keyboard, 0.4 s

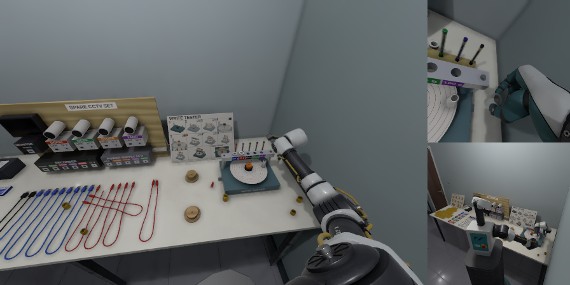R 359 584 621, 0 100 1, 31 -1 95, 10, tips 15 28 124, 16 64 125, 7 44 65, -9 41 57, -21 41 52. Base. Camera 738, 0 62 78, 100 0 0

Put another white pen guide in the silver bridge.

> a76 r48 w15 q3 x10 middle 0 1 -1 ring -1 1 -1
